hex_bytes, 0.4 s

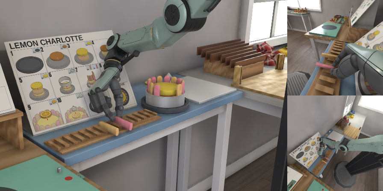R -85 451 1132, 34 87 -36, -76 3 -65, 1, tips 20 40 149, 22 67 150, 8 53 86, -13 49 77. Base. Camera 486, 1 32 95, 100 -2 0

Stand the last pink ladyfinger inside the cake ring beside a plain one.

8288016F4800800800FFF7F77E08088047FE7F87FA8027B880080E7CE800800800
